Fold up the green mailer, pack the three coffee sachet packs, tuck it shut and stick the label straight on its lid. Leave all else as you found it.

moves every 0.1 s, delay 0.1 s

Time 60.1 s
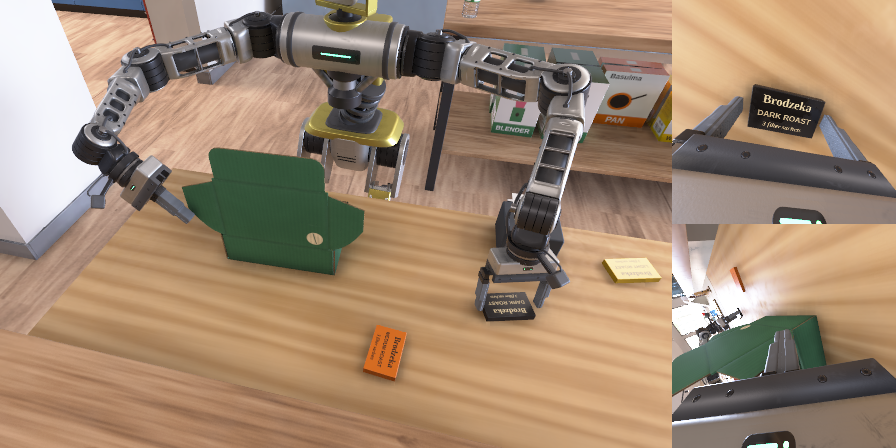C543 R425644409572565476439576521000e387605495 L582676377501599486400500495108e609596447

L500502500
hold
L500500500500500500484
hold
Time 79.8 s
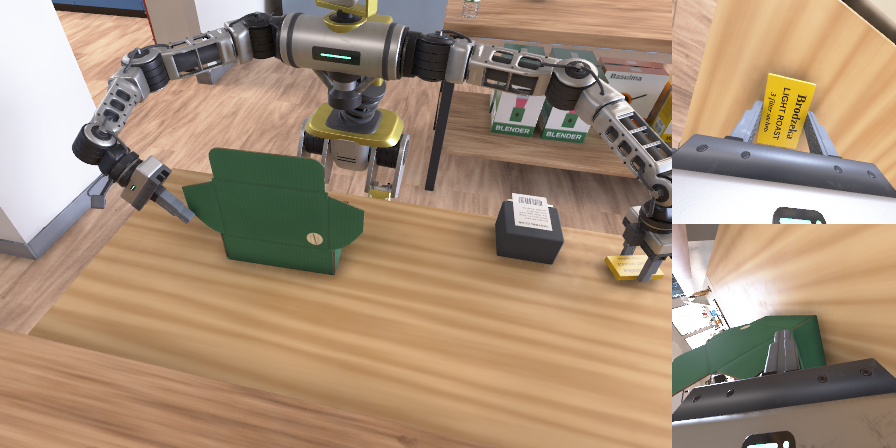C543 R425644409572565476439576521000e387605495 L656669400514599500503499400057e622600466

L500494500
hold
hold
L482487498500506500500
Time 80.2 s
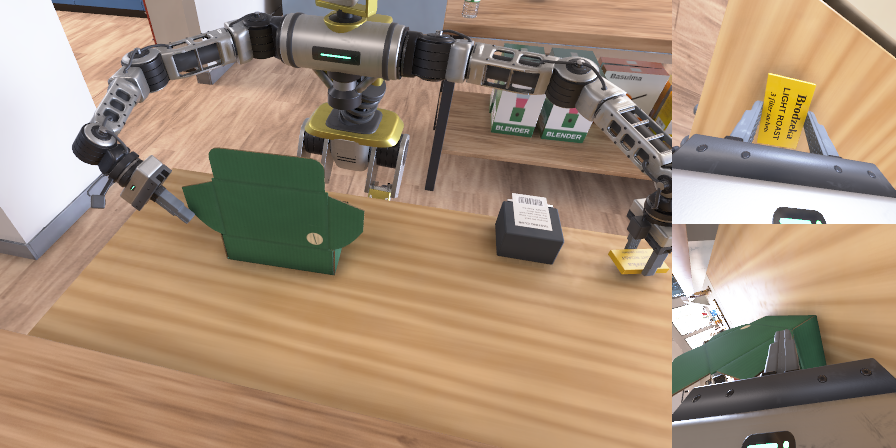C543 R425645409572565476439576521000e387605495 L656668400514599500502500400057e622600466

L465474495500513500500
L458468494500515499500
L457470495500515500500
L455475497500515500500
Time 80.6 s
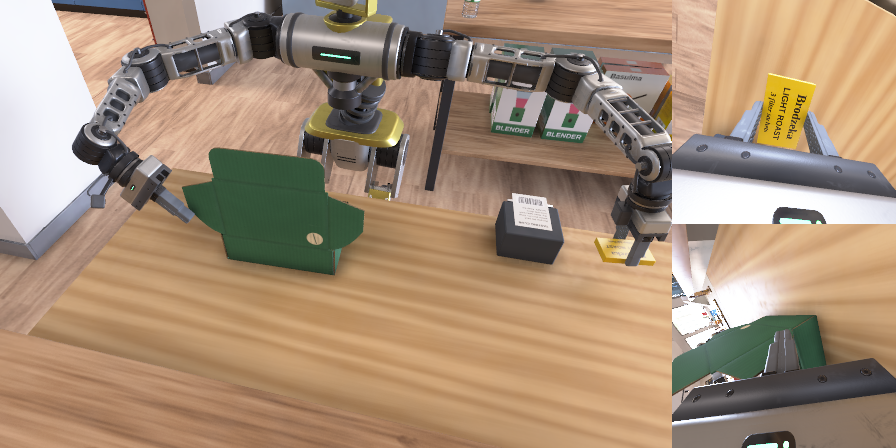C543 R425645409572565476439576521000e387605495 L639656398514599497482499402057e625600472

L452481500501515500500
L449489503501515501500
L448496506500516501500
L448499508500515500500
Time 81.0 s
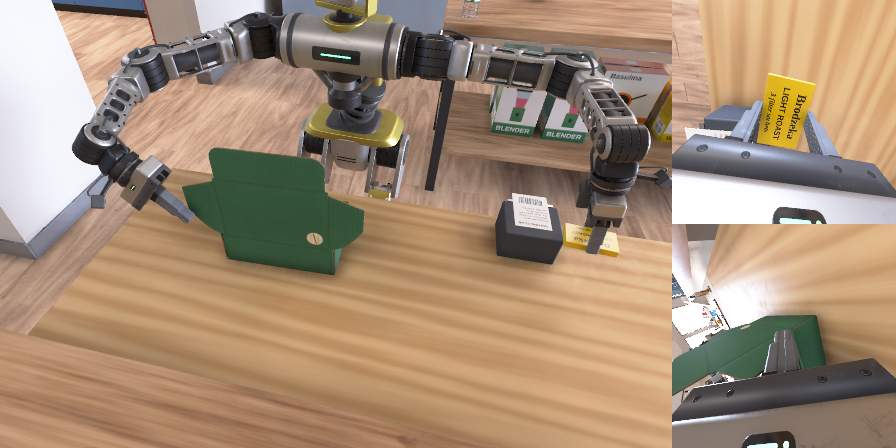C543 R425644409572565476439576521000e387605495 L615650400513599493456499410057e626600473

L447499508501515500500
L447500507501515501500
L447500507500515501500
L448499508500516501500
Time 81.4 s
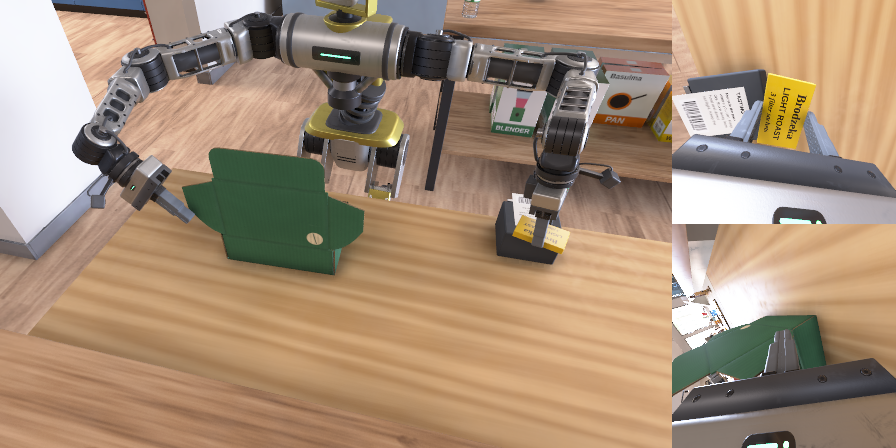C543 R425644409572565476439576521000e387605495 L594650403512599491439500420057e624599470

L448499508500516501500
Re499500500 L448499507500515500500e489489479
L447499507501515500500
L447498507500515501500
